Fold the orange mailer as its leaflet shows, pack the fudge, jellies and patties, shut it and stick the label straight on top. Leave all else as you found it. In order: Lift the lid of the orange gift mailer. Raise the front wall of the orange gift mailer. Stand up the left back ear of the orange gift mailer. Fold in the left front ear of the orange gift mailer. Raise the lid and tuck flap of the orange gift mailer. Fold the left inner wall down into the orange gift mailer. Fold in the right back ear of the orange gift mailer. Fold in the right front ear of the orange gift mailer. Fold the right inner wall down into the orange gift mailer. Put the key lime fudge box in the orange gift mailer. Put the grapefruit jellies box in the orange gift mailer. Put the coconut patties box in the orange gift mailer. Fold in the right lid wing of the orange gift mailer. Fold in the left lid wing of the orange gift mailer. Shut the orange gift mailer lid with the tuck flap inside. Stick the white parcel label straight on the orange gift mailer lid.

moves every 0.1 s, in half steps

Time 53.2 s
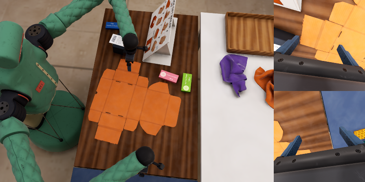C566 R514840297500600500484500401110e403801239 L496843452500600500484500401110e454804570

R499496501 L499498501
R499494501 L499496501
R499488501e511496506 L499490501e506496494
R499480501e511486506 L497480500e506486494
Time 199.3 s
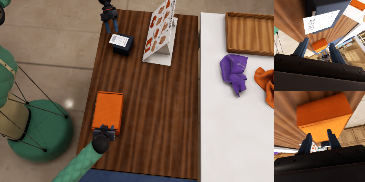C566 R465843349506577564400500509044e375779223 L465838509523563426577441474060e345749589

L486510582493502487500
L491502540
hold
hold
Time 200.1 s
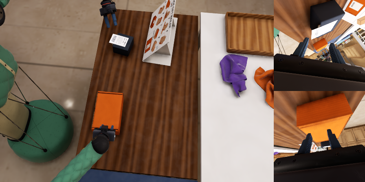C566 R465843349506577564400500509044e375779223 L463840519525559424573436475060e342745590

L496496496
hold
hold
hold
L503520477
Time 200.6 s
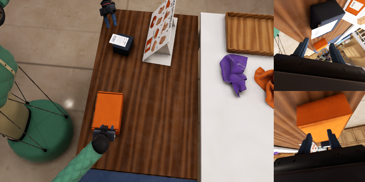C566 R465843348506577564400500509044e375779223 L463840519525559424573436475060e342745590

L509542458
L511546449
L514536452e533558487
L513532453e530554487
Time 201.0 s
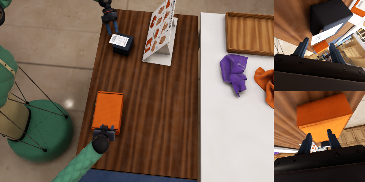C566 R465843349505577564400500509044e375779223 L466849510525559423573437475060e347755588

Re510496504 L513524459
L506504472
L507476487
L504466496
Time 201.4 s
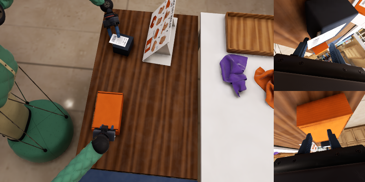C566 R465843349506577564400500509044e376778223 L469850504525559423573436475060e349760587

L503468497500500500480
L499482499
L490498501500500500460
L486506503
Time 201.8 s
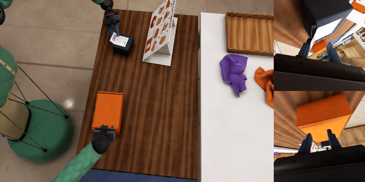C566 R465843348506577564400500509044e376778223 L469847504525559424573437475034e349758587

L484508504500500500466
L486506503
L489504503
L489504503
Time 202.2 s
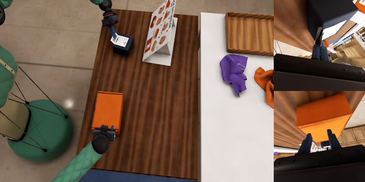C566 R465843348506577564400500509044e375778223 L466849504525559423573436475000e348757588

L493502501501500499500
hold
L494500500501500501500
hold
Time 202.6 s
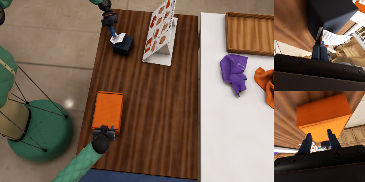C566 R465843348506577564400500509044e376778223 L466849505526558423572435476000e347757588

hold
L507472496
L520444492
L525428489
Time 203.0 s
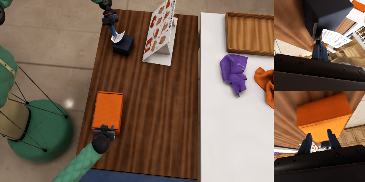C566 R465843349506577564400500509044e376778223 L468844504526559424573436475000e348756588

L526428480
L517440458500498500500
L510452431500496497500
L500470409499496496500
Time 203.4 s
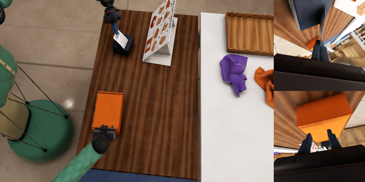C566 R465843348506577564400500509044e376778223 L473832495527559424573436476000e349755587

L492488401499496496500
L488496394497494494500
L486496392497494494500
L486496392500494494500
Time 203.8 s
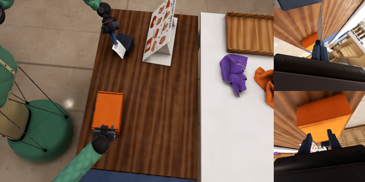C566 R465843348506577564400500509044e376778223 L471831474532557424572433480000e354762585

L486494392500494494500
L486496392499494496500e551546475
L488496394499494496500e555548470
L488496391499494496500e558556465
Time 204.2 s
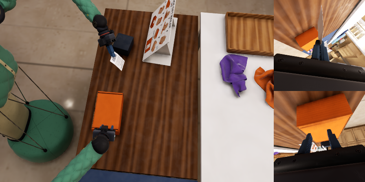C566 R465843348506577564400500509044e376778223 L469831451537556426570431483000e363771581

L486496392499496496500
L486496392500496494500
L486496392500494494500
L486496395499494496500
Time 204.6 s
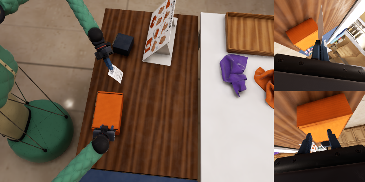C566 R465843348506577564400500509044e376778223 L467830429541554427568428486000e373785572

L488498394499494496500
L488496394499494493500
L486496392499494493500
L488496397499494496500e541592411
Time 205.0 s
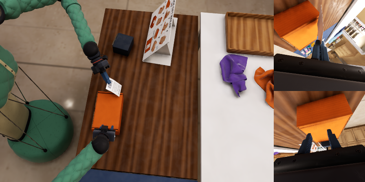C566 R465843348506577564400500509044e376778223 L465830406546552428566426489000e382807557

L486498395499494496500e540588404
L486498395499494496500e536586400
L486498395499494496500e533584394
L486496395500494494500e531578390
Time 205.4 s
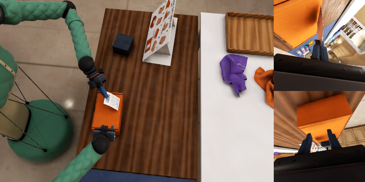C566 R465843348506577564400500509044e376778223 L463830383551550430564424493000e389825537

L487496402500494494500e527566394
L492496441
hold
hold
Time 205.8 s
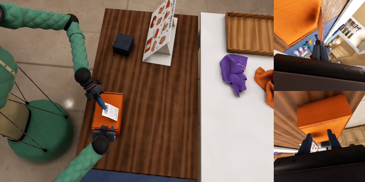C566 R465844348506576564400500509044e376778223 L462830369554549431563422494000e392834523

hold
hold
hold
L500498500
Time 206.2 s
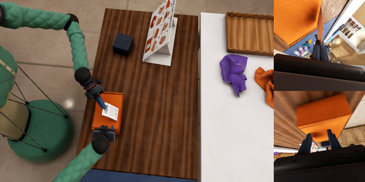C566 R465843348506577564400500509044e376778223 L462830370554549431563422494000e392834523

L501498504
hold
hold
hold
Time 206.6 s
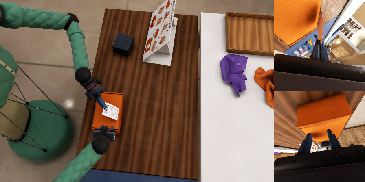C566 R465843348506577564400500509044e376778223 L462830370554549431563422494000e392834523

hold
R503514520500498500500 L492502506
R506530534 L486506508500498500500
R503530531
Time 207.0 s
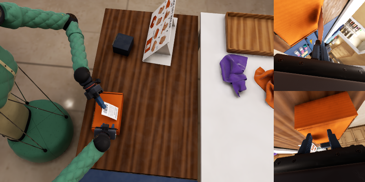C566 R466848352505576564400500507044e378781226 L460832371554549432563423495000e390834524

R500518511 L494502503
R499512501 L490512501
R499508501 L484528501
L480536503
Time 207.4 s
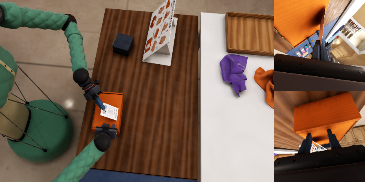C566 R466850353505576565400501508044e379782227 L458836371554549432563422495000e388836524

L476538504
L476538504
R497506503 L479538504
L484534504
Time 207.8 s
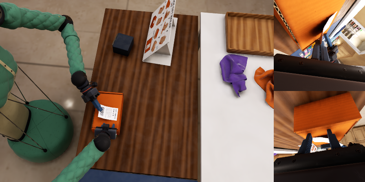C566 R466850353506576565400501508044e379782227 L454844371554549432563422495000e382840525

L487530504500500500520e472520494
L497510503e484516490
L503490500e504504493
L504484501
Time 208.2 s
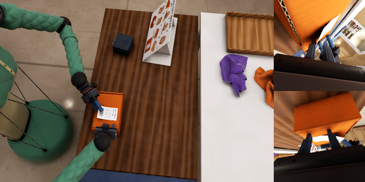C566 R466850353506576565400501508044e379782227 L454846371554549432563422495020e378842524

L499492501
L477496503
L459494504499500501500e466522494
R497506503 L452492506500500508500e467522493
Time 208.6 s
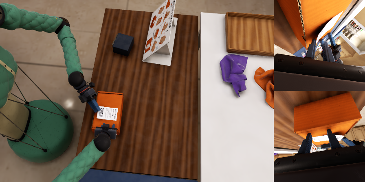C566 R466850353506576565400501508044e379782227 L448845372554549431564423495020e375844524

L458492506501500516486
L496490501501500516500
L533494499501500510480
L538506499
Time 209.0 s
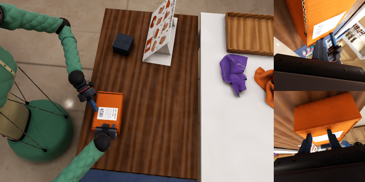C566 R466850353506576565400501508043e379782227 L450844371549555432570429494000e376844523

L523520500499500501500
L510524501
L507516501500500500500
L528490500
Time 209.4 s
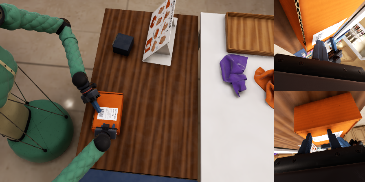C566 R466850353506576565400501508044e379782227 L452849371549555432571430494000e377844522

L554470497
L576480495
L576506495
L550518499
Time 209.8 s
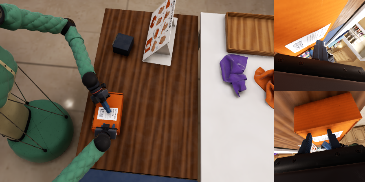C566 R466850353506576565400501508043e379782227 L468847370549555432571430494000e386841519

L516516501
L499510504
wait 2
L497498500
hold
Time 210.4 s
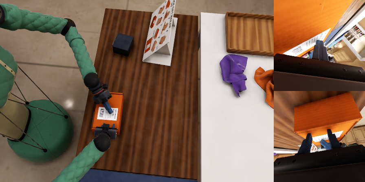C566 R466850353506576565400501508044e379782227 L468849370549555432571430494000e386841519

hold
L496456513500500503510
R496500499 L491416528503498506517
R494466486497500503500 L489412562507496513500e535444544
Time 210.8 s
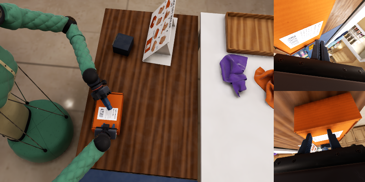C566 R466849352505576565400501508044e379782227 L467838374548557433573432494013e388838521

R490430467494500503500 L484438589511494520530
R482416445490500501500 L484450606513492524500
R470426431484498501500 L481454606514492525514
R469434421482498501500 L483454607514494525500
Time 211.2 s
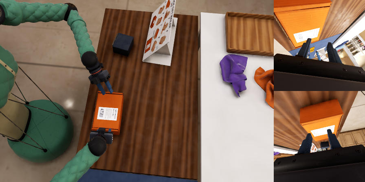C566 R462834339505582558400500507044e372773220 L464828396540571442584446493046e391824536

R469440418483500503500e463448469 L483456607514494525514
R470442416483500503500 L484458609514492525500
R470446422483500503500 L486460602513492524500
R482466453487500501500 L490474564507496516500
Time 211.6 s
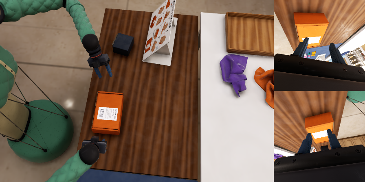C566 R456822322504588547400500508044e362762212 L461820417530581450592462493060e389809551

R492484483 L494488525
R499498501
hold
hold
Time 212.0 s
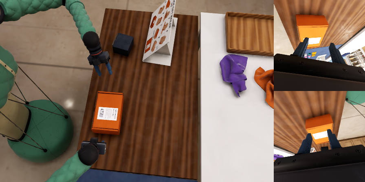C566 R456822322503589546400500507044e361761212 L461820418529582451593463493060e388806553

hold
hold
hold
R497498503 L497498503
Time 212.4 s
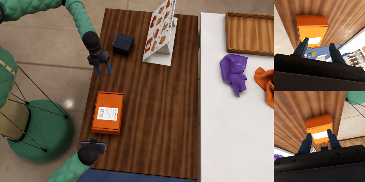C566 R456822322503589546400500507044e361761212 L460819418529582451593463493060e388806553

hold
hold
hold
hold
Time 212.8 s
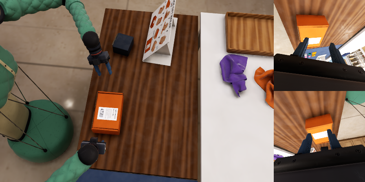C566 R456822322503589546400500507044e361761212 L460819418529582451593463493060e388806553

hold
hold
hold
hold
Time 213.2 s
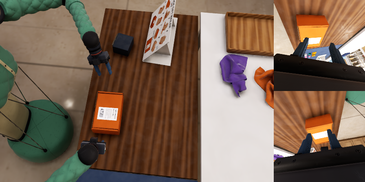C566 R456822322503589546400500507044e361761212 L460819418529582451593463493060e388806553

done
